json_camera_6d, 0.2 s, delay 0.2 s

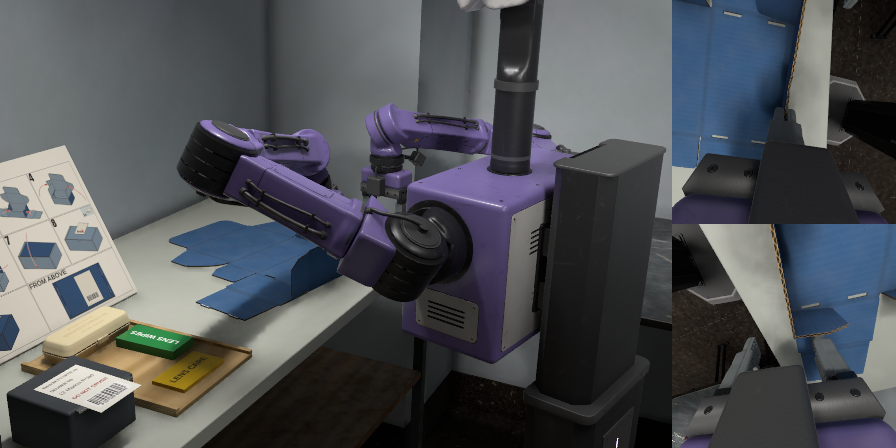R 101 7 1720, 0 95 32, -77 -21 60, 68. L -10 39 1603, 23 77 59, 79 21 -58, 2. Base. Camera 1475, 1 -95 -33
{"right": {"position": [0.101, 0.007, 1.720], "rotation": [-0.634, 0.246, -0.733, -0.773, -0.206, 0.600], "gripper": 0.068}, "left": {"position": [-0.010, 0.039, 1.603], "rotation": [0.571, -0.596, 0.564, 0.789, 0.209, -0.578], "gripper": 0.002}, "base": [0.000, 0.000, 0.000]}

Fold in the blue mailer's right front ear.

{"right": {"position": [0.077, 0.013, 1.701], "rotation": [-0.634, 0.244, -0.734, -0.774, -0.211, 0.598], "gripper": 0.068}, "left": {"position": [-0.009, 0.039, 1.603], "rotation": [0.582, -0.594, 0.556, 0.779, 0.211, -0.591], "gripper": 0.000}, "base": [0.000, 0.000, 0.000]}
